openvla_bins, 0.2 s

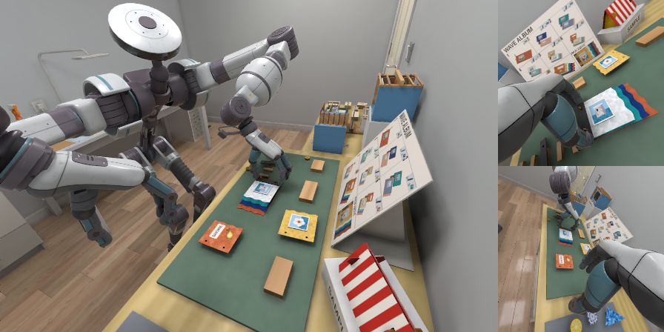R -206 103 397, 6 84 54, 83 -34 44, 77, tips 21 9 153, 30 107 155, 6 107 154. L 69 37 788, 8 85 53, -91 -16 39, 77, tips 21 -9 153, 30 -107 155, 6 -107 155. Camera 506, -7 -84 -53

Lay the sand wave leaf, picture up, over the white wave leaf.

128 128 128 128 128 128 166 128 128 128 128 128 128 128 128 128 128 124 126 128 128 128 165 128 128 128 128 128 128 128 128 128
